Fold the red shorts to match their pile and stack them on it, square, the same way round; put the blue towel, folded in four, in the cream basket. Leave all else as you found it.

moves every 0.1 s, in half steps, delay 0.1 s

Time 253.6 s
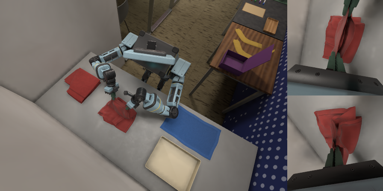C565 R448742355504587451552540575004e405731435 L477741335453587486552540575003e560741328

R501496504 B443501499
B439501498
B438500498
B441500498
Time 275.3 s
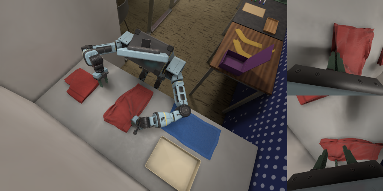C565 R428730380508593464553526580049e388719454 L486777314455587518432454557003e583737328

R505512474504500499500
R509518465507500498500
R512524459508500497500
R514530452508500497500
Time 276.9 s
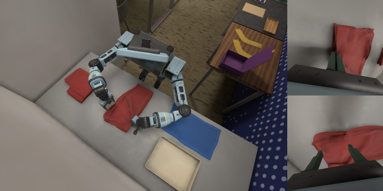C565 R438758344514598489555501583081e409726420 L486777314455587518432454557003e583737328

R512550464500500500500
R511548469
R510544473
R508536477
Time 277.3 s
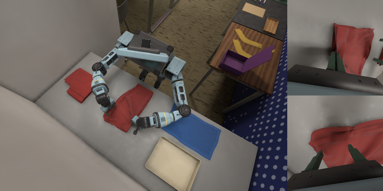C565 R440768337515598491555500583081e415730415 L486777314455587518432454557003e583737328

R505528483
R504518490
R503512494
hold
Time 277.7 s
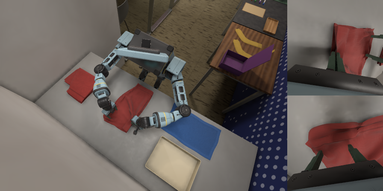C565 R442775333515598490555500583081e418732413 L486777314455587518432454557003e583737328

hold
R500500500
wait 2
R500504500
R500510500
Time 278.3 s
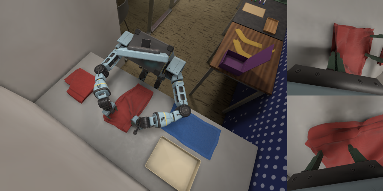C565 R442775333514598490555500583081e419733412 L486777314455587518432454557003e583737328

R500512500
R500512500
R500512500
R500512500
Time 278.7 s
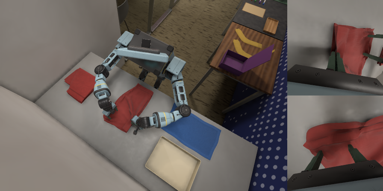C565 R442778333514598490555500583081e419734413 L486777314455587518432454557003e583737328

R500510500
R500510500
R500512500
R500512500
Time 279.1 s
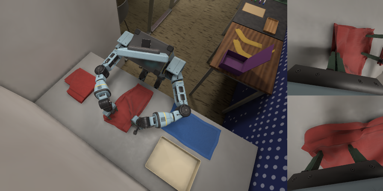C565 R442780333514598490555500583081e419735413 L486777314455587518432454557003e583737328

R500512500
R500500500
hold
hold
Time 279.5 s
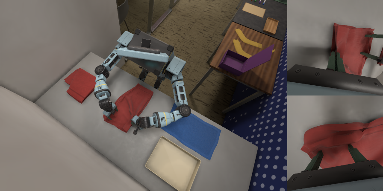C565 R442781333514598490555500583081e419736413 L486777314455587518432454557003e583737328

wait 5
R500502500
R496502501
R492504506
R489504509
